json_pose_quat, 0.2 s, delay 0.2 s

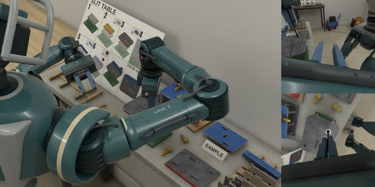R 457 -161 161, 0 -1 -100, -94 -35 0, 4. L 410 54 166, -54 -81 -23, -78 58 -23, 26. Base. Camera -498 -694 1070, 67 40 -62, 52 -86 0
{"right": {"position": [0.457, -0.161, 0.161], "rotation": [0.001, 0.822, -0.570, 0.003], "gripper": 0.004}, "left": {"position": [0.410, 0.054, 0.166], "rotation": [0.509, 0.286, -0.729, 0.357], "gripper": 0.026}, "base": [0.000, 0.000, 0.000]}

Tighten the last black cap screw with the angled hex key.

{"right": {"position": [0.459, -0.160, 0.159], "rotation": [-0.004, 0.453, -0.891, 0.002], "gripper": 0.000}}
